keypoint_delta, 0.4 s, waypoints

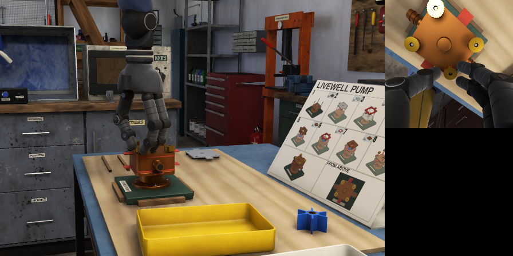R -115 195 981, 0 100 0, 81 0 -59, 27, tips 0 -25 177, 15 24 178, -15 24 178. Base. Camera 331, 0 16 99, 100 -1 0

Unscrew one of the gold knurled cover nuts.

R502500501530501522471501476t500500500i500500500m500500500 B500500500
